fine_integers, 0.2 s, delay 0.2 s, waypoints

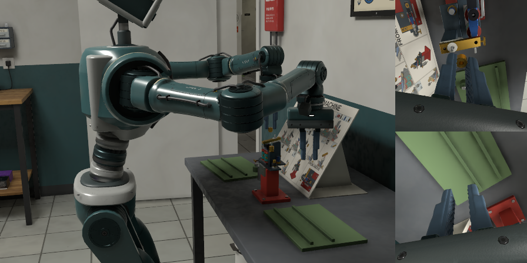R 469 -287 1038, 0 -1 -100, -95 32 0, 18. L 456 -20 1064, -1 0 -100, -94 35 1, 13. Base. Camera -25 -1442 1379, 17 96 -22, 98 -18 -3
46928,-28718,103841,18307,-25414,152,1822,45597,-2015,106393,17920,-25720,-30,1294,0,0,0

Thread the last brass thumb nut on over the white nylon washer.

46886,-28729,103878,18309,-25417,144,1822,46332,-3529,106708,18548,-25349,66,953,-37,20,0
